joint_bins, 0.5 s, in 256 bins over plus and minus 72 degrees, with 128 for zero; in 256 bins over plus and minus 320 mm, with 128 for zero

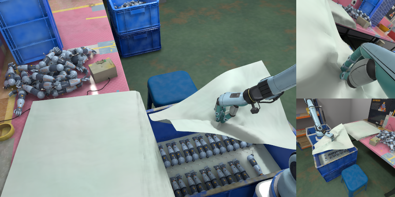R joints 1 -29 54 120 84 37 -119, 630 141 723, 2 18 -98, 65 74 15, 0, tips 19 49 146, 25 64 150, 3 56 149, -14 56 142, -33 60 130. Camera -113 587 1654, 72 -12 -68, -24 -97 -8

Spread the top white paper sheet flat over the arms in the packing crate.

128 132 146 120 146 128 106 0 128 128 128 128 128 128 128 128 128 128 128 128 128 128 128
